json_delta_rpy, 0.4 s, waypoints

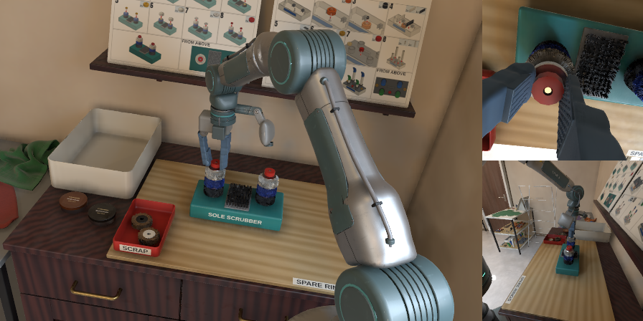R 637 265 171, -1 -6 -100, -20 -98 6, 27. Camera -409 270 855, 84 -5 -54, 1 -99 11

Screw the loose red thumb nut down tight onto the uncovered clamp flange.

{"arm": {"position": {"x": -8.8, "y": 6.1, "z": 0.3}, "rotation": {"roll": 0.6, "pitch": -0.1, "yaw": -47.2}, "grip": 0.00}}
